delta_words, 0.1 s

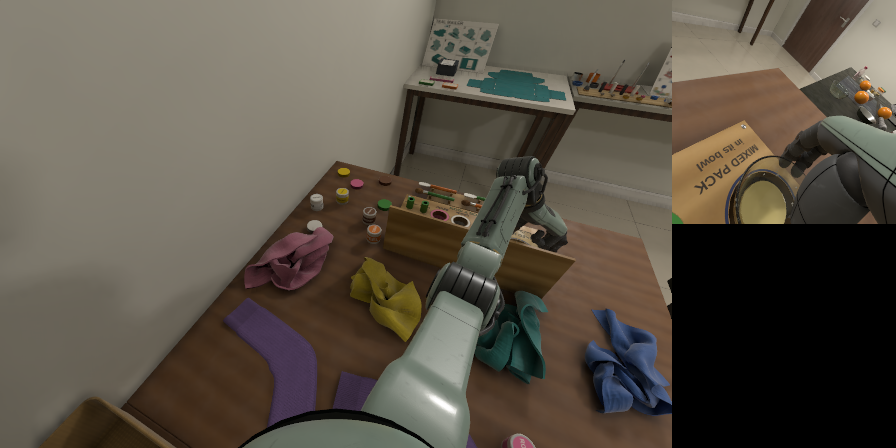R 523 607 548, -3 100 0, 99 3 -16, 97, tips 19 -8 149, 31 109 150, 7 108 150, -13 52 67. Base. Head 0 44. Camera 666, 0 70 72, 100 0 0

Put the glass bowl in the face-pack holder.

R right 0 tipaway 0 open 1t500500500i500501500m500501500r500500500 B500500500
